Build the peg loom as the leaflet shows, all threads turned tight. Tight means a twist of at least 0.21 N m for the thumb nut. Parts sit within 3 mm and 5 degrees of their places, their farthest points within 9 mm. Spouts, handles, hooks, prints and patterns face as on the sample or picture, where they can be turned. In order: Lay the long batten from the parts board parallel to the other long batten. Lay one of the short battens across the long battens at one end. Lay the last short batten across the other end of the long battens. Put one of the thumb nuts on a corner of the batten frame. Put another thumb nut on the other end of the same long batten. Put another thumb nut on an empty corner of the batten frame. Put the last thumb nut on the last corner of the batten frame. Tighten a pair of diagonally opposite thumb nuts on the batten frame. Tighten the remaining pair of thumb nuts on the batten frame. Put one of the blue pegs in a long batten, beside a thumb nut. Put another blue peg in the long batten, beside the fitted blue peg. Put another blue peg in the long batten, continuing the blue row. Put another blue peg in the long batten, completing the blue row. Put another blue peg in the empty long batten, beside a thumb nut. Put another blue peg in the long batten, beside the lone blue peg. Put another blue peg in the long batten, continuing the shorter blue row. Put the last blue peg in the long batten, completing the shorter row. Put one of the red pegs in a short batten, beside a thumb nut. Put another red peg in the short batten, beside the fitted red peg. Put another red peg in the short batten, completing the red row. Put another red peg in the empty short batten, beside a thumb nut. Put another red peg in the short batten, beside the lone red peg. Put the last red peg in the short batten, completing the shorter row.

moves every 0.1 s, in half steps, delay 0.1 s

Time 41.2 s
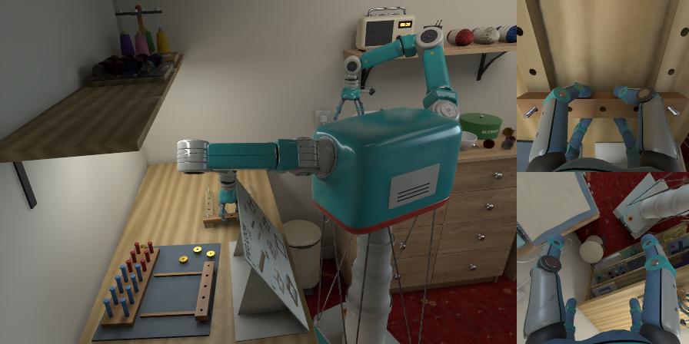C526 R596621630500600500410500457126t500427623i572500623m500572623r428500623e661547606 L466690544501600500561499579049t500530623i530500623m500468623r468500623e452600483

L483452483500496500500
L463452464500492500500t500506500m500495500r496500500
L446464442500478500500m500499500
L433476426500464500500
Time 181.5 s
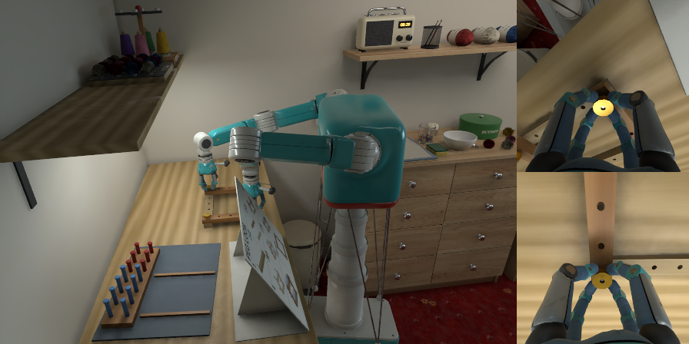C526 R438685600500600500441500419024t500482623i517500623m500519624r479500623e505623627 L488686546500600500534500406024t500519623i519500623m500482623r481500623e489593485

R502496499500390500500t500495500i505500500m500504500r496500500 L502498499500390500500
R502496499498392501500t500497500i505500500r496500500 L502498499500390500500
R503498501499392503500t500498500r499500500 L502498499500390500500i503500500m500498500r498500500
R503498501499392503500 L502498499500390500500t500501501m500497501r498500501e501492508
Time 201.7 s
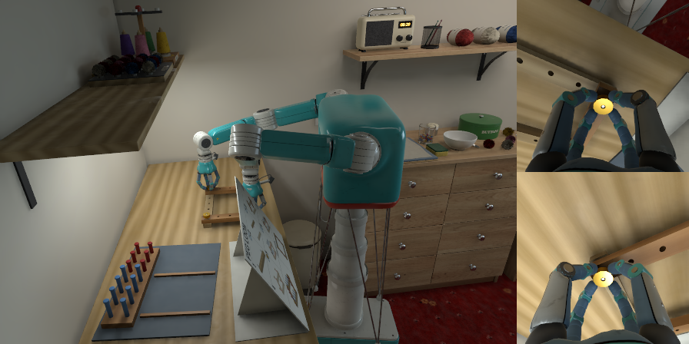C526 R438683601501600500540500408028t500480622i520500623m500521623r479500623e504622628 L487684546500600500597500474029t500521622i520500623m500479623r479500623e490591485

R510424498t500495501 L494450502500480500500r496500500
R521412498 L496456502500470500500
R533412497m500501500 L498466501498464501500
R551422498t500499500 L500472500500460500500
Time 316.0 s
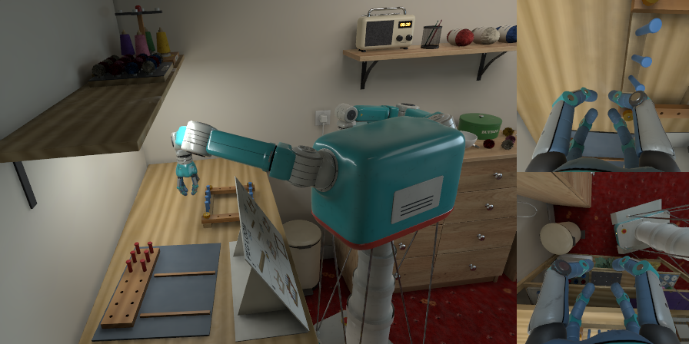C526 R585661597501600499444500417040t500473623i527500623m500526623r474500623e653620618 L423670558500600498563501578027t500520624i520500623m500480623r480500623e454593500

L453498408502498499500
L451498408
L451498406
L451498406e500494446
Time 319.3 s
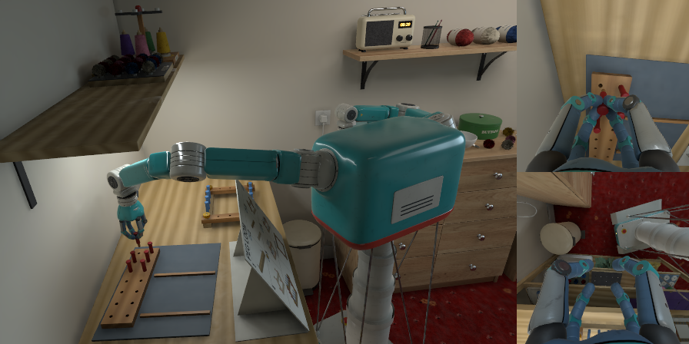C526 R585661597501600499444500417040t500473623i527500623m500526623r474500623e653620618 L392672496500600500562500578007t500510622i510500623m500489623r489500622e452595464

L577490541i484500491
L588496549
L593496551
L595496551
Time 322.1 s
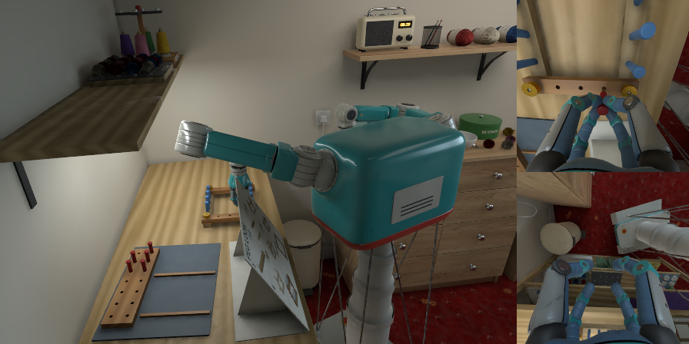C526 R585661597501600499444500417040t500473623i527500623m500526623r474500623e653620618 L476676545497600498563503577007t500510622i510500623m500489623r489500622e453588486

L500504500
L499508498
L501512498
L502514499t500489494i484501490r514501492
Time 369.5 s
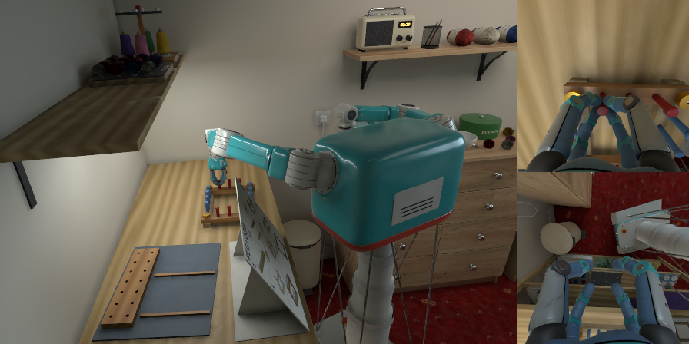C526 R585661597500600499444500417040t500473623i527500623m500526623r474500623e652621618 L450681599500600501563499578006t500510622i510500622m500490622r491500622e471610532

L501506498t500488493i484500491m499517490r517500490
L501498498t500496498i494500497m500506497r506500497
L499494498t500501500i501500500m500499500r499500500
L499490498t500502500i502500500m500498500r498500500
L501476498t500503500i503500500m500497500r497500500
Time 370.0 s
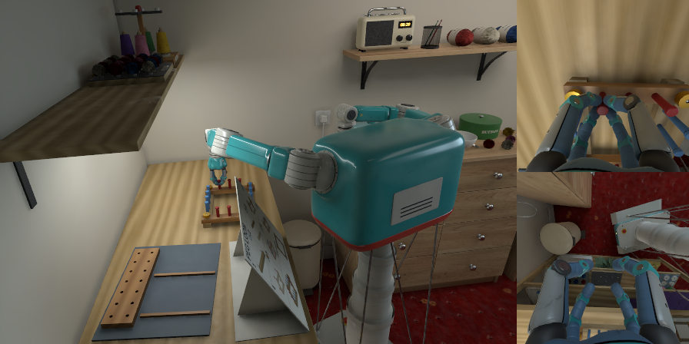C526 R585661597501600499444500417040t500473623i527500623m500526623r474500623e652621618 L450681599500600500563500578009t500511622i512500623m500489623r489500623e471609532

L501458498t500504499i503500499m500497499r497500499
L502430493t500513500i512500500m500487500r487500500
L504412486t500521500i520500500m500480500r479500500
L507408462t500520501i520500501m500479501r479500501
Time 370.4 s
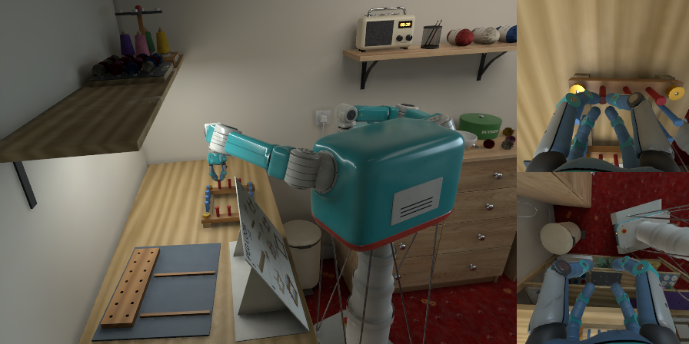C526 R585661597501600499444500417040t500473623i527500623m500526623r474500623e652621618 L450673599500600501563500578020t500517622i516500622m500484622r485500622e469604530

L513418440498500501500t500512500
L516436420
L519456417e466448416
L515472433i502500500
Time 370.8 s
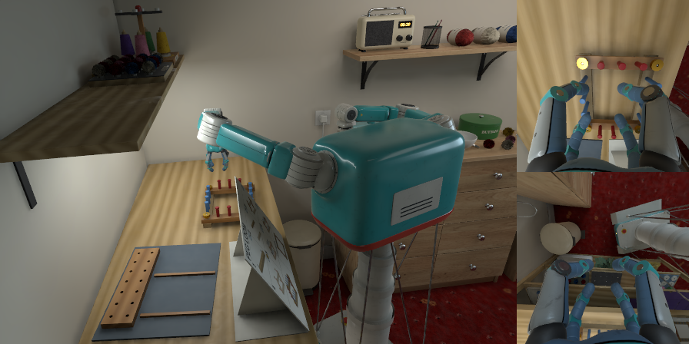C526 R585661597501600499444500417040t500473623i527500623m500526623r474500623e652621618 L452656587499600500563500578058t500536623i535500623m500465623r465500623e462591516

L511482455r499500500
L506492477
L502496493
hold
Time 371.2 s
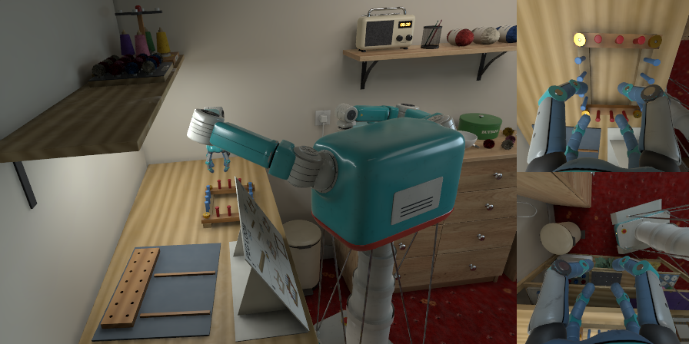C526 R585661597501600499444500417040t500473623i527500623m500526623r474500623e652620618 L454652577500600500563500578060t500536623i537500623m500463623r464500623e459585506

hold
hold
hold
hold
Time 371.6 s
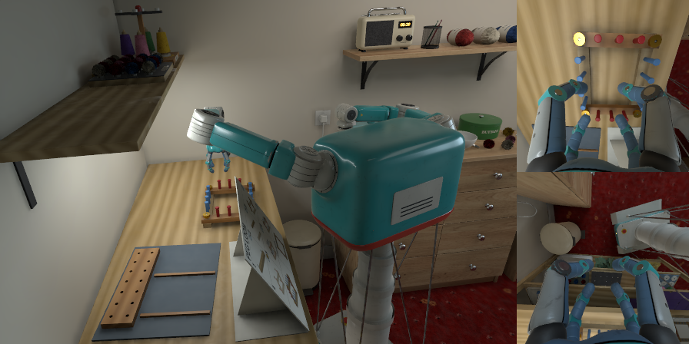C526 R585661597501600499444500417040t500473623i527500623m500526623r474500623e652620618 L454652577500600500563500578060t500536623i537500623m500463623r464500623e459585506

hold
hold
hold
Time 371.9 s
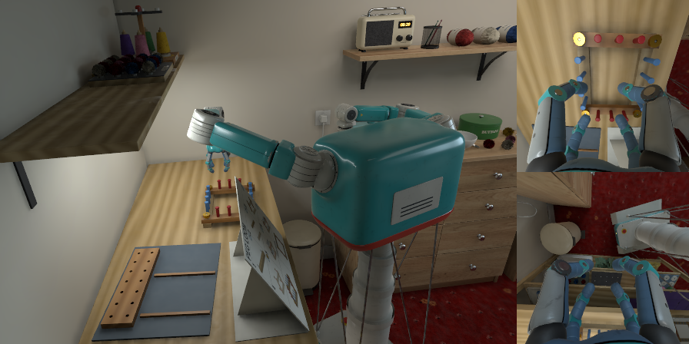C526 R585661597501600499444500417040t500473623i527500623m500526623r474500623e652620618 L454652577500600500563500578060t500536623i537500623m500463623r464500623e459586506

hold
L501496498
done
